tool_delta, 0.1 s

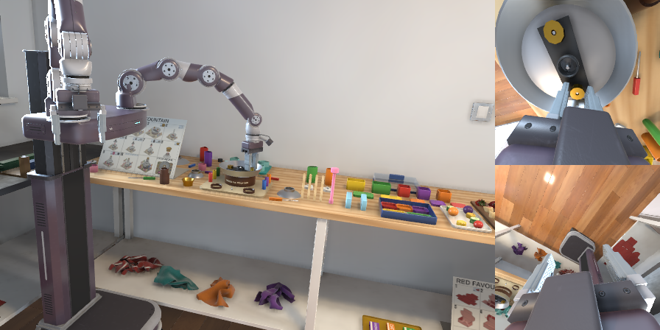R -415 201 940, 0 100 0, -87 0 -49, 94. L 42 445 1664, 0 100 0, 69 0 72, 33. Base. Camera 1337, 1 25 97, 100 -6 0

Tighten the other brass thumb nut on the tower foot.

L500500500500500447500 B500500500
